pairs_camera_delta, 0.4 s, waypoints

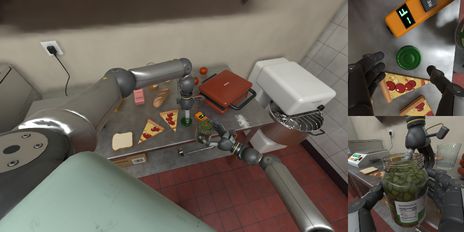R 163 75 754, -78 -46 42, 62 -61 49, 76, tips 0 -48 145, 23 45 147, 0 46 146, -23 46 146. L 75 -12 867, 8 60 80, 2 80 -60, 83, tips 0 51 145, 23 -50 146, 0 -50 147, -23 -50 147. Camera 1522, 0 -62 -78

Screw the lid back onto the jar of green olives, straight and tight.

R: position x=+0 y=-2 z=-3 rotation rx=+0.2 ry=-0.1 rz=+0.0 grip=-15 thumb thumb_x=+0 thumb_y=+36 thumb_z=-8 index index_x=+0 index_y=-20 index_z=-2 middle middle_x=+0 middle_y=-20 middle_z=-2 ring ring_x=+0 ring_y=-20 ring_z=-2 | L: position x=+2 y=+5 z=-3 rotation rx=-2.8 ry=-1.6 rz=+5.4 grip=+1 thumb thumb_x=+0 thumb_y=+0 thumb_z=+0 index index_x=+0 index_y=+0 index_z=+0 middle middle_x=+0 middle_y=+0 middle_z=+0 ring ring_x=+0 ring_y=+0 ring_z=+0
